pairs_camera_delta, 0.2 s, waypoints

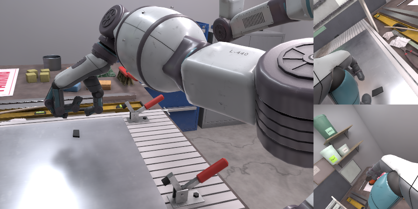R 59 -551 796, -72 55 -42, -65 -33 69, 119, tips 21 -14 152, 30 130 154, 6 130 155. L -204 33 684, -4 93 37, 93 -10 35, 22, tips 24 -29 134, 25 -88 135, 8 -54 93. Camera 354, 5 -93 -37

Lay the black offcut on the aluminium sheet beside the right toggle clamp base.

R: position x=+0 y=+0 z=+0 | L: position x=+0 y=+1 z=+1 rotation rx=+0.3 ry=-0.1 rz=+0.2 grip=-10 thumb thumb_x=+1 thumb_y=-4 thumb_z=-2 index index_x=+1 index_y=+5 index_z=-2 middle middle_x=+0 middle_y=+0 middle_z=-2
